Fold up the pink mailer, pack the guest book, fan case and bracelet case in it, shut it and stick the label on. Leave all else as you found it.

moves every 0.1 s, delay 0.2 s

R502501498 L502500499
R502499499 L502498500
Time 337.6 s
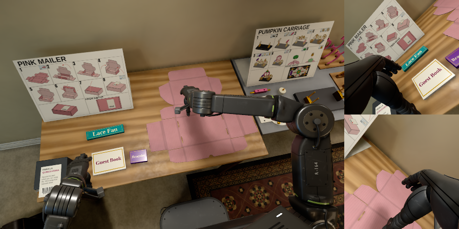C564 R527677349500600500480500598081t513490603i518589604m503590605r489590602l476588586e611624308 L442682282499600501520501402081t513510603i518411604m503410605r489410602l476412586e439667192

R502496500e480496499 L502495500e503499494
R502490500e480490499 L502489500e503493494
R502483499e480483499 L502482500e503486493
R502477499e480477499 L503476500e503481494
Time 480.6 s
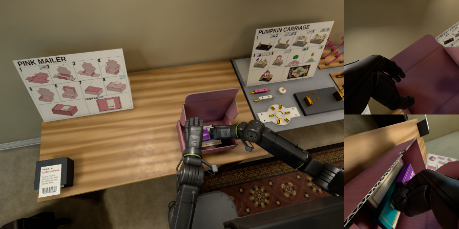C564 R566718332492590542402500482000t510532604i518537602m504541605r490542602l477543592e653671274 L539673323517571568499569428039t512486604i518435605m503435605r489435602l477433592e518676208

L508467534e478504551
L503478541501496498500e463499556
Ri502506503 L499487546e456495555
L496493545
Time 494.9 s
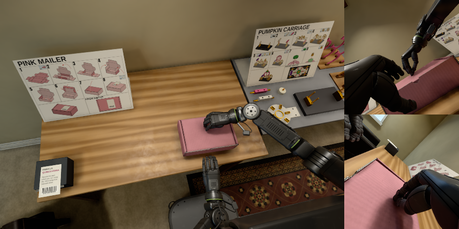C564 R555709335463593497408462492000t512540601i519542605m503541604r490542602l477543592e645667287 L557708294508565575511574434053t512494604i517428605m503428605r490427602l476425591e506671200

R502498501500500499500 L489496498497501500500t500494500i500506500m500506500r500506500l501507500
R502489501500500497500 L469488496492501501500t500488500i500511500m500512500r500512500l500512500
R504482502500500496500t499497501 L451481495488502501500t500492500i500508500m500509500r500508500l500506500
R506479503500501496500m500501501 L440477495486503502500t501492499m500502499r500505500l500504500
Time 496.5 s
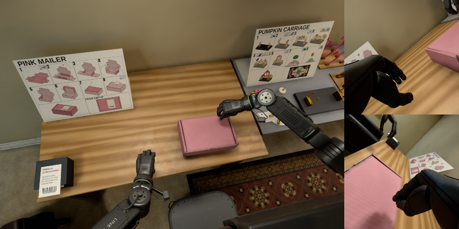C564 R569698344474597498404474494000t511538601i520541605m503540605r490542602l477543592e654660293 L493696295512594532502532405027t513480604i517441606m503441606r490440602l477438592e454623210

Rt498498500i501501500 L447495512487502503500
L466497509
Ri501502501 L486498505496499502500
Rt498498500
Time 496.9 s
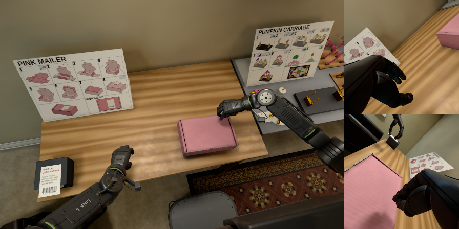C564 R569698344474597498404474494000t511538601i520541605m503540605r490542602l477543592e654660293 L474695297512598518498518402027t513480604i517441606m503441606r490440602l477438592e448599224

hold
hold
hold
hold
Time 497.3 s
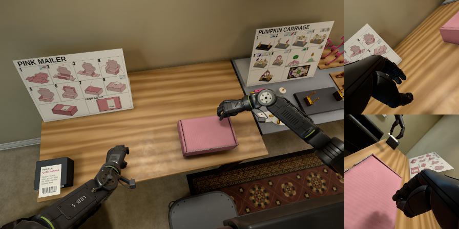C564 R569698344474597498404474494000t512538600i521542606m503540605r490542602l477543592e655660293 L470694297511598514499514401027t513480604i517441606m503441606r490440602l477438592e449594227

R501501498
Rm500501500
Ri500499500
hold
R501501499i499499500
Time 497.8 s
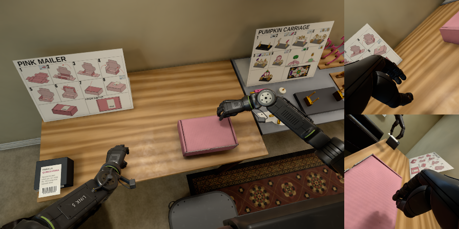C564 R569698343474597498404474494000t512538600i521542606m503540605r490542602l477543592e655660293 L470694297511598514499514401027t513480604i517441606m503441606r490440602l477438592e449594227

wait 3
L501503504500501500500
L496507504499501500500
Rt498499501 L488514505498501500500
L479519504498502499500
Ri500499500 L471523502499503497500
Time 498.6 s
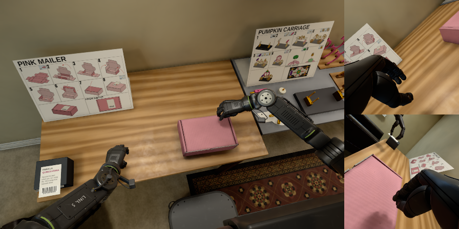C564 R569698343474597498404474494000t511537600i520541605m503540604r490542602l477543592e655660293 L470694297511598514498514401027t513480604i517441606m503441606r490440602l477438592e449595227

L464523500502503495500e506560457
L458520497509502492500e511566453
R502501499 L452513493519500491500e518570451
L441505484531496493500e526570450
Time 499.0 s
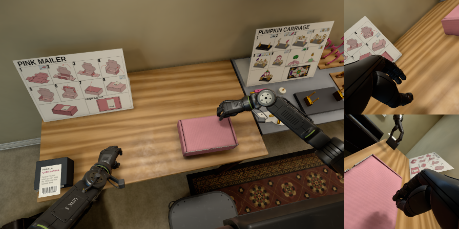C564 R569698343474597498404474494000t511538601i520542605m503541605r490542602l477543592e655660293 L460701297514598511496512401027t513480604i517441606m503441606r490440602l477438592e449604221

L428497470541489500500e533567451
L418492451546480510500e538562454
Ri499499499 L413489431545472519500e541556460
L416488413540465527500e540548467
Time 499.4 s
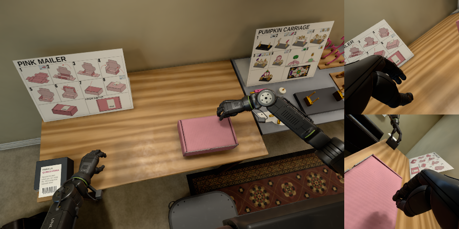C564 R569698343474597498404474494000t511538601i520542605m503541605r490542602l477543592e655660293 L446704296522593530498531405027t513480604i517441606m503441606r490440602l477438592e455624205

L427489403532463530500e537540476
L443491405523464529500e531533485
Ri499498500 L462493420515470524500e523526494
L479496445508480516500
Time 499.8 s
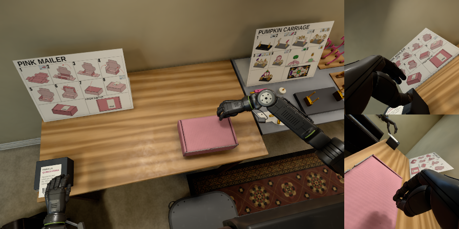C564 R569698343474597498404474494000t511538601i520542605m503541605r490542602l477543592e655660293 L415700272484566573511575435027t513480604i517440606m503441606r490440602l477438592e469638190

L493497471504489509500
hold
hold
hold
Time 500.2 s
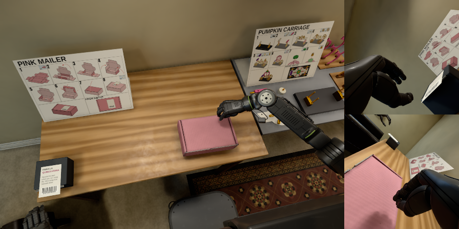C564 R569698343474597498404474494000t511538601i519542606m503541605r490542602l477543592e655660293 L403698250452550572509585448027t513480604i517440606m503441606r490440602l477438592e477643185

hold
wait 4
L504508506t500496500i500505500m500504500r500504500l500504500
L503517512i500503499m500502499r500505500l500505500
L502525518t500492498i500505499m500503499
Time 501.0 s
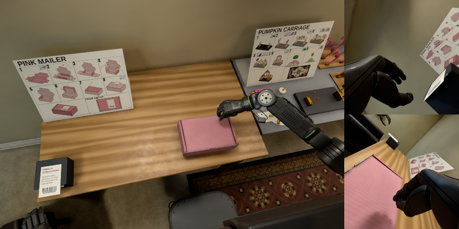C564 R569698343474597498404474494000t511538601i519542605m503541605r490542602l477543592e655660293 L403698250450549572509585448027t513480604i517440606m503441606r490440602l477438592e477643185

L502526520499500500500t500501500i500501500m500501500
L503521520t500498499i500502500m500501500
L504514520t500502501i500500501
L504507523t500499500i500501500
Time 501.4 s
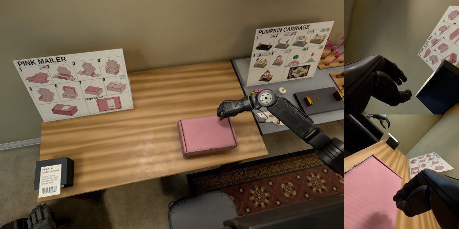C564 R569698343474597498404474494000t511538601i519542605m503541605r490542602l477543592e655660293 L402703253450548572509585449018t513475604i517445605m503444605r490445602l477443592e476649192

L503503527t500494499i500503499m500502500
L502499528t500499500i500501500m500500501
L502497526t500502501i500499501m500501501
L503496517
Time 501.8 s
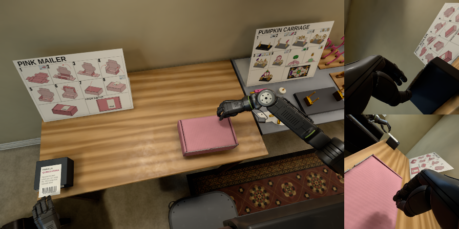C564 R569698343474597498404474494000t511538601i519542605m503541605r490542602l477543592e655660293 L401710261450549572508585448016t513474604i517447605m503445605r490445602l477443592e475654200

L505495509i500499500
hold
Lt500497500i500505500m500504500r500502500l500503500
Lt500494500i500506500m500506500r500505500l500505500
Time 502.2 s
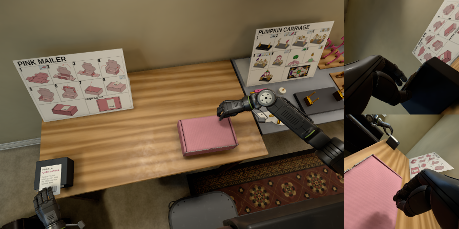C564 R569698343474597498404474494000t511538601i519542605m503541605r490542602l477543592e655660293 L400710268450549572509585448018t513476605i517446606m503445606r490445602l477443592e474655205

Li500506500m500506500l500505500
Lt500494500i500507500m500506500r500505500l500505500
Lt500495500i500507500m500506500r500505500l500505500
Lt500495500i500501499m500506499r500505500l500505500
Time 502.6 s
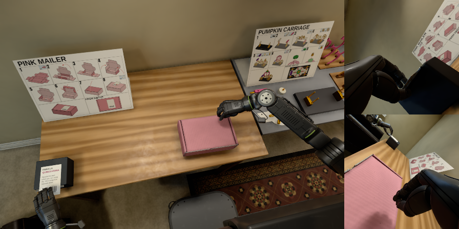C564 R569698343474597498404474494000t511538601i519542605m503541605r490542602l477543592e655660293 L400710268450549571509585447008t513471605i517451606m503451606r490449602l477448592e474655205

Lt500498499i500505498m500502499r500506500l500506500
Lt501493497i500508497m500502498r500509500l501508500
Lt501489496i500511497m500503498
Lt501488496m500504498
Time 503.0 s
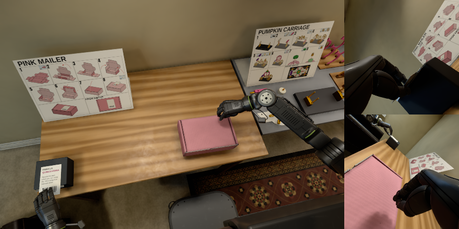C564 R569698343474597498404474494000t511538601i519542605m503541605r490542602l477543592e655660293 L400710268450549572508585448002t513469605i518452606m503455606r490455602l476454592e474655205

Lt501490496i499511496r500502499
Lm501504498r501503498
Rt498498500 Lt501491497
hold
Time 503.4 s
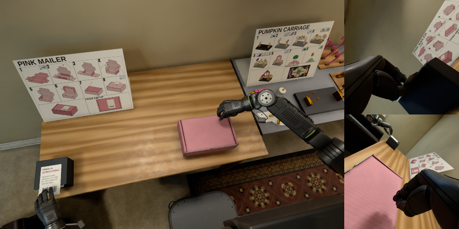C564 R569698343474597498404474494000t511538601i519542605m503541605r490542602l477543592e655660293 L400709268450549572508585448000t513466604i519454607m503456605r489460603l477460592e474655205

hold
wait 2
Le491498520
Le488495520
Le485492521
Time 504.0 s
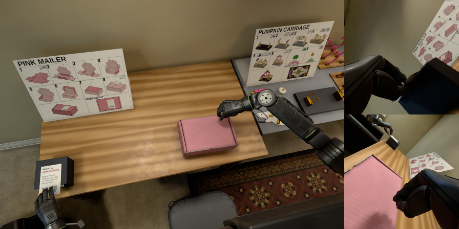C564 R569698343474597498404474494000t511537601i519541605m503541605r490542602l477543592e655660293 L400709268450549572508585448000t514466604i519454606m504456605r490461602l477460592e474655205

Le486493521
L506496497e487494522
L505486494e486487508
L504468491499499501500
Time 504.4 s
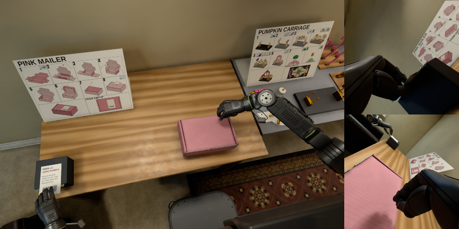C564 R569698343474597498404474494000t511537601i519541605m503541605r490542602l477543592e655660293 L400710269450549572508585448000t514466604i519453607m504455605r490460602l477460592e470651206

L504449489i498512496
L505435491500499502500
L508433499500500503500t499490496i498508497m500501500r499500500
Ri500498499 L513443507
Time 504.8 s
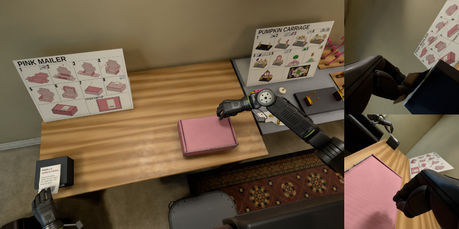C564 R569698344474597498404474494000t511537601i519541605m503541605r490542602l477543592e655660293 L399706268450549571508585448000t514466604i519456606m504457604r490461602l477460592e465641201

L521456513500500504500
L533471517500500504500
L546481519500500504500e508502485
L558491521500500504500e519521477
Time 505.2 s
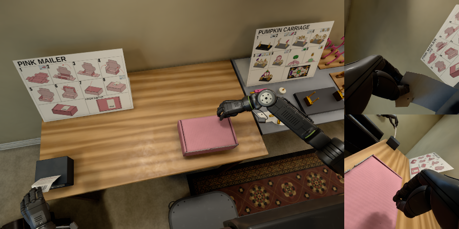C564 R569698343474597498404474494000t511537601i519541605m503541605r490542602l477543592e655660293 L401687267449549571507584447000t513466604i517457606m504457605r489462602l477460592e459622195

L566496523500501505500e529536473
Ri499498499 L570499525500501505500i500507497m500503498r501501500e536546475
L572500527500501505500
L573501528500501505500
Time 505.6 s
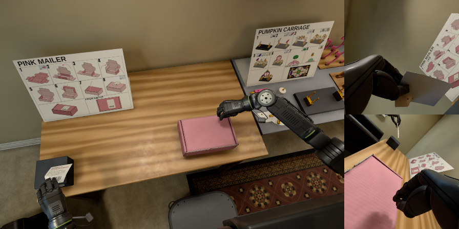C564 R569698343474597498404474494000t511537601i519541605m503541605r490542602l477543592e655660293 L416682275446547570503584446000t513466604i517457606m504456605r489462602l477460592e465624186

Rt498499501i499498500 L574501528499501505500
L574501528499501505500e523534503
L575502527499501505500
L575502527500502505500
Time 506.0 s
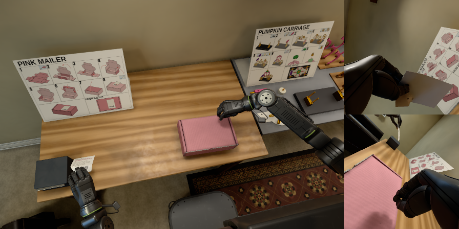C564 R569698343474597498404474494000t511537601i519541605m503541605r490542602l477543592e655660293 L435681283443544570499584446000t513465604i517457606m504456605r490462602l477460592e477638180

L574502527500502504500
L574502528500502504500e528534514
L574502528499501504500e530533516
L575502528499501505500
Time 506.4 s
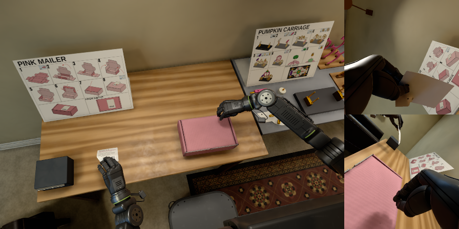C564 R569698343474597498404474494000t510537601i518541605m503541605r490542602l477543592e655660293 L459682293441541569493583445000t513465604i517457606m504456605r490462602l477460592e489651182

L575502528499501505500
L575502527499502505500t501491497r500501499
Rt499499500 L575502527499502505500
L574502527499502505500e534522525
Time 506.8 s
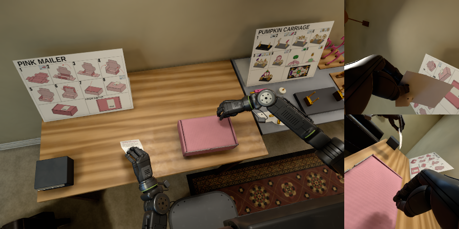C564 R569698343474597498404474494000t510537601i518541605m503541605r490542602l477543592e655660293 L479682301439539569490582444000t513465604i517457606m504456605r490462602l477460592e502663187

L574503528500502505500e528519528
L574502528500502505500e517517532
L575503527500501505500e507516537
L575503527499501505500e504515541
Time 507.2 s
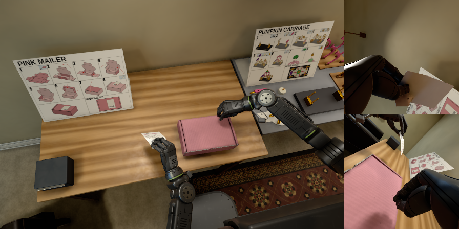C564 R569698343474597498404474494000t510537601i518541605m503541605r490542602l477543592e655660293 L500682310437537568485581443000t513466604i517457605m504457605r490463601l477460592e517671195

L575504525499501504500e504513543
L575507523499502504500e507511543
L575510520e516508539
L575514516e526505534
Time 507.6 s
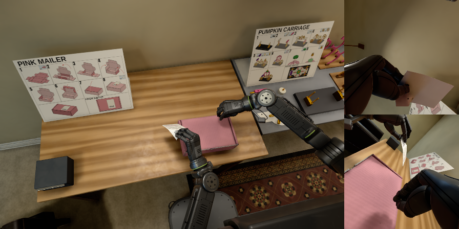C564 R569698343474597498404474494000t510537601i518541605m503541605r490542602l477543592e655660293 L525682320435533568480579442000t513465604i517457605m504457605r490463601l477460592e523677209

L572515512e530502529
L566515509e522500529
L554513507e512500527
L535509504e501500519
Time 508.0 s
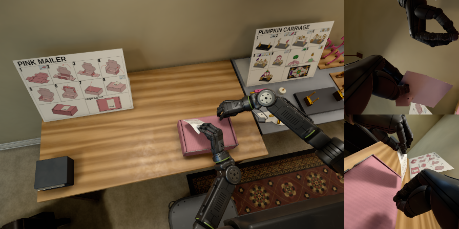C564 R569698343474597498404474494000t510537601i518541605m503541605r490542602l477543592e655660293 L545685326435532569478579442000t513465604i517457605m504457605r490463601l477460592e532679222

hold
Li500506498m500502500r500499500
Lt500494498i500505499
hold
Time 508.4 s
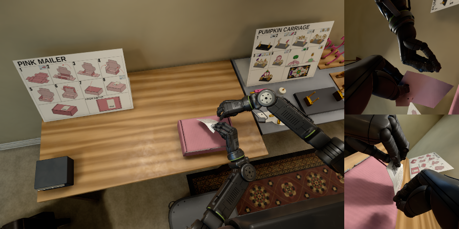C564 R569698343474597498404474494000t510537601i518541605m503541605r490542602l477543592e654660293 L561688329435532569477579443000t513465604i517457605m504457605r490463601l477460592e538678230

Lm500502499r500499500
hold
L501503500
L501504500
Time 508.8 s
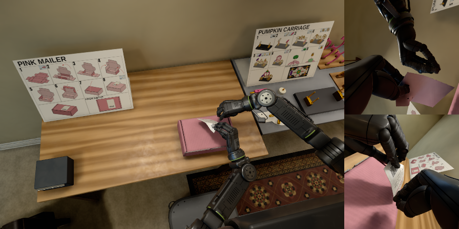C564 R569698343474597498404474494000t510537601i518541605m503541605r490542602l477543592e654660293 L562688329435532569477579442000t513466604i518458606m503456606r490462601l477460592e538678231

hold
hold
hold
L502502500501499493500e488502498
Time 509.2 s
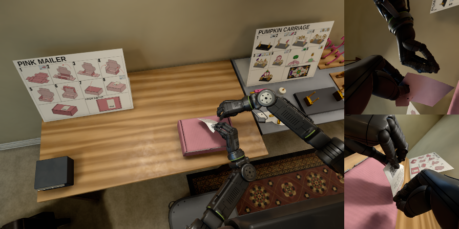C564 R569698343474597498404474494000t510537601i518541605m503541605r490542602l477543592e654660293 L561689329435532569477579442000t513466604i518458606m503456606r490461601l477460592e538678231

L502502500502498486500e486502502
L502501500503498481500e484502506
L502501500503498478500e483502507
L502501500504498478500e483502506
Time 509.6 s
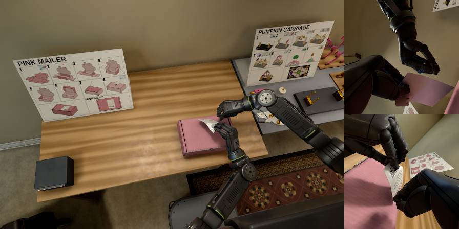C564 R569698343474597498404474494000t510537601i518541605m503541605r490542602l477543592e655660293 L562689329437536569484581443000t513466604i518458606m503456606r490461601l477460592e537678232

L503502500503498478500
L502502500503499485500
L503502500501499491500
Rt499500500 L502502500
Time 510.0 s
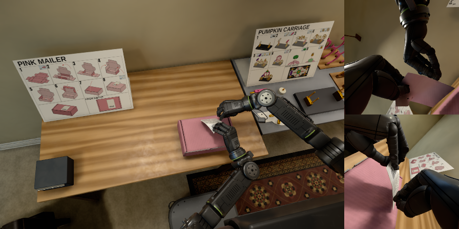C564 R569698343474597498404474494000t510537601i518541605m503541605r490542602l477543592e655660293 L562689329446547570505585447000t513466604i518458606m503456606r490461601l477460592e536678235

Rm500499500
L501501500500500500500
hold
hold
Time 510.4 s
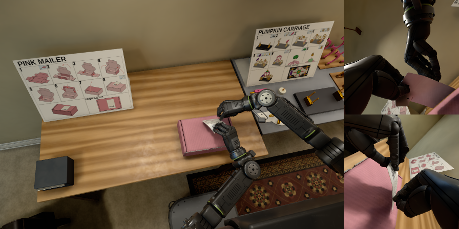C564 R569698343474597498404474494000t510537601i518541605m503541605r490542602l477543592e655660293 L562690329448549570510585448000t513466604i518458606m503456606r490461601l477460592e536678235

L501507500
R500502499 L501512500
R490506495500499500500 L502519493
R479511491 L504523484
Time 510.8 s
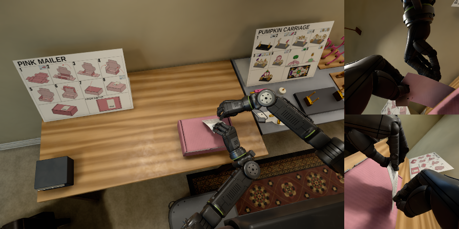C564 R569698343474597498404474494000t510537601i518541605m503541605r490542602l477543592e655660293 L562690329448549570510585448000t513466604i518458606m503456606r490461601l477460592e536678235

R475514489 L505529478e487502487
R478515490 L504531478
R485517493 L503531482
R491519496 L504529486t501493497i500503499m500503498r500499500
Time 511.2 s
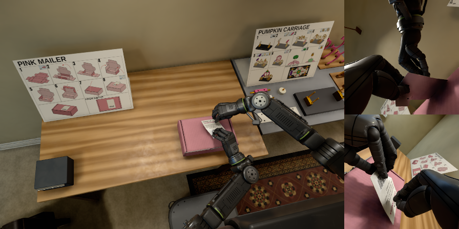C564 R563701341475597498404474493000t510537601i518541605m503541605r490542602l477543592e651661293 L563697325448549570510585448000t513466604i518458606m503456606r490461601l477460592e536678234

R496522497 L503521491
R499522498 Lt501494498i500502499m500502499
R501517499 Lt500498500i500501500m500502500r500501500
Lt500501500i500499500m500501500r500501500
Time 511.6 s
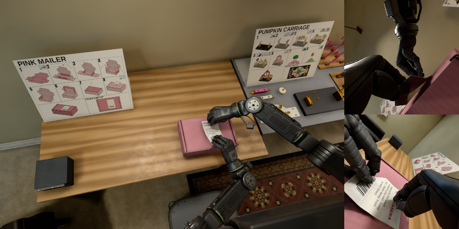C564 R560705339474597498404474493000t510537601i518541605m503541605r490542602l477543592e648663292 L564704321448549570509585448000t513466604i518458606m503456605r490460601l477460592e537678233

Lt500501500i499499500m500499500r500499500l500498500
R502506500500500500500t499500500m500501501 Lt500501500i500498501m500497500r500498500l500497500
L502502501t500501500i500496501m500496500r500497500l500496500
Lt500505499i500495499m500494500r500493500l500494500
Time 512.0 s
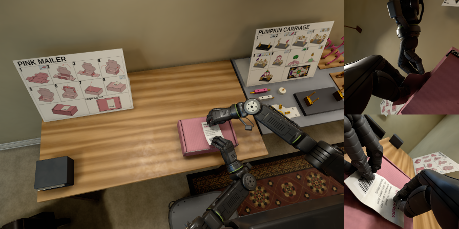C564 R559708339474597498404474493000t511536601i518541605m503540604r490542602l477543592e646664291 L564705320448549570510585448000t513469605i517458605m503456605r490460601l477459592e537678233

Lt500506500i500491500m500493500r500489500l499487501
Rt499499500 Lt500504500r500490501l500490500
Li500494500l500493500
Rm500502501
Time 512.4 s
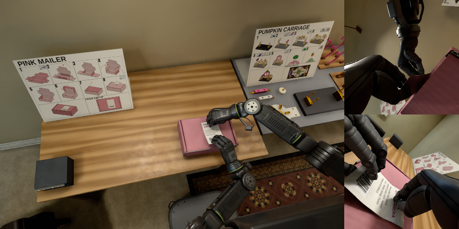C564 R559708339474596499404474493000t511536601i518541605m503540604r490542602l477543592e646664291 L564705321448549570510585448012t513474604i518451605m503448605r490451601l477449592e537678233

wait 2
Rt500504499i499496498m500500501
Rt502513495i499491496m500497500
Rt503521490i498487494m500495498 Li500501500
hold
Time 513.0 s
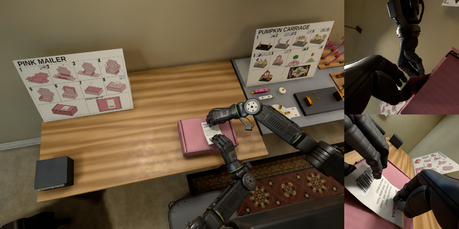C564 R559708339474596499404474493000t511537601i518540605m503540604r490542602l477543592e647664291 L564705321448549570510585448015t513475604i518447605m503447605r490447602l477445592e537678233

Rt503518491m501495498 L502501495t500506500i500494500m500494500r500494500l500494500
Rt504517492 L502500485i500493500r500493500l500493500
L500498477e487502468
Rt505517491 L495495474e486501460
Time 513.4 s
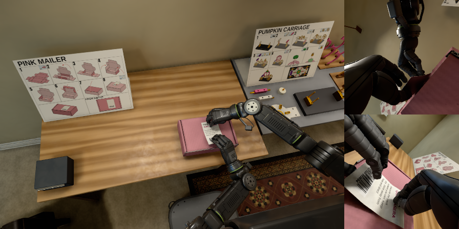C564 R559708339474596499404474493000t510541600i517538604m502541603r490542602l477543592e647664291 L564705320448549570510585448017t513476604i518446605m503445605r490446602l477444592e537678233

R501501499t504514493i499491496m501495499 L488491475t500501500e484499454
R501495499t502506497i500496498m501498500 L479487476e479497451
R502491495t501497501i501500500m501500501 L471484478
R502490490t501496501i501501501 L464482480
